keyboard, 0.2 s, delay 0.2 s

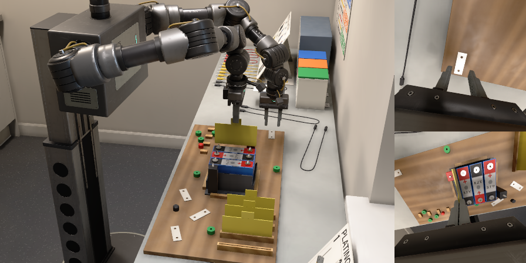R 127 783 1535, 0 100 0, -19 0 -98, 0. L 298 937 1801, 0 100 0, -99 0 15, 39. Base. Camera 1009, 0 48 88, 100 1 0

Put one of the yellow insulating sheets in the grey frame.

R> f3 x1
